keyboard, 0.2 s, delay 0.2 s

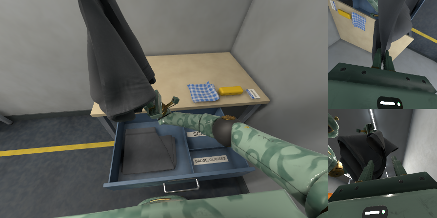R -74 303 327, -38 -92 -7, -6 -5 100, 51. L -123 33 267, 14 91 40, -95 23 -19, 8. Base. Head -6 52. Camera 1387, 0 79 62, 100 0 0

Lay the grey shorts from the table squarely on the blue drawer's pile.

R> a7 r14 s2 L> x2
